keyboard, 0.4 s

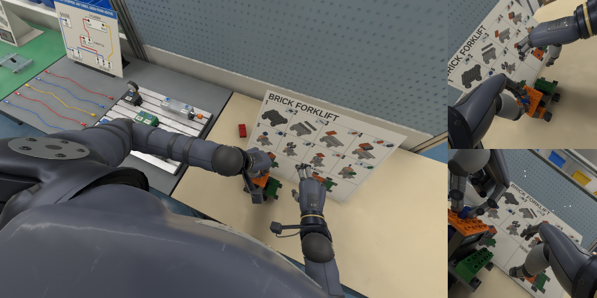R 252 588 192, 11 77 63, 13 -64 76, 76, tips 15 1 125, 24 92 126, 6 92 125, -10 40 66, -21 39 59. L 111 569 206, 2 100 -1, -87 2 -49, 6, tips 16 -35 124, 25 -55 126, 6 -56 124, -10 -43 56, -22 -42 51. Base. Head 25 62. Camera 1493, 0 88 47, 100 0 0

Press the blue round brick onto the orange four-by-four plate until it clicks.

L> r5 z4 thumb -3 24 8 index 4 -15 5 middle 1 -11 4
